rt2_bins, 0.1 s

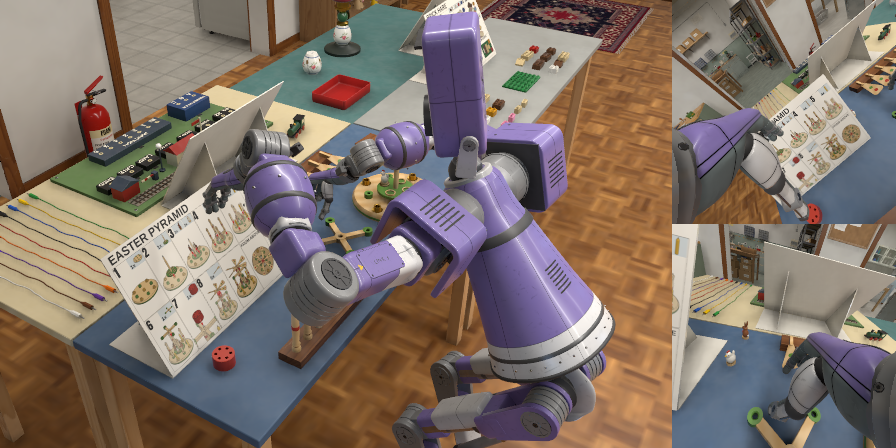R 558 -25 94, 7 35 -93, 99 -10 4, 31, tips 15 15 125, 15 79 126, 6 44 74, -10 40 66. L 420 353 341, 0 0 -100, -100 0 0, 96, tips 15 12 123, 21 -106 124, 4 -106 125, -13 -107 122. Base. Camera -493 1145 1167, 52 -63 -58, -77 -64 0

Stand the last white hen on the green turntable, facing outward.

0 128 128 128 128 128 128 171 128 128 128 128 128 128 128 128 128 128 128 128 128 128 128 128 128 128 0 128 128 128 128 128 128 128 128 128 128 128 128 133 138 123
